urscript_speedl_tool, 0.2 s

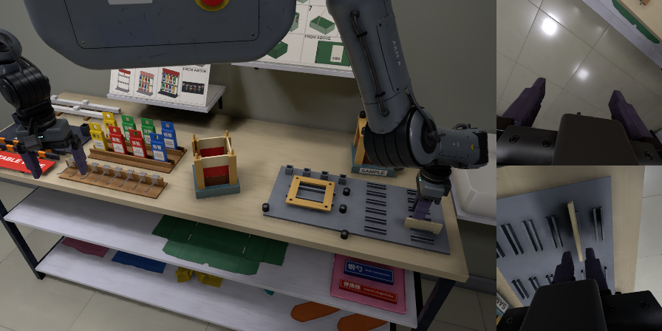R 463 693 688, -1 100 0, -28 0 -96, 20. L -446 505 645, 0 100 0, 99 0 12, 94. Base. Camera 1555, -1 61 79, 100 1 0

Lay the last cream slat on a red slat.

speedl(in_tool([0.063, -0.002, 0.013, 0.00, -0.01, 0.04]), a=5) # right
rq_move(201) # right
speedl(in_tool([0.000, 0.000, 0.000, 0.00, 0.00, 0.00]), a=5) # left
rq_move(0) # left
set_base([0.000, 0.000, 0.00])
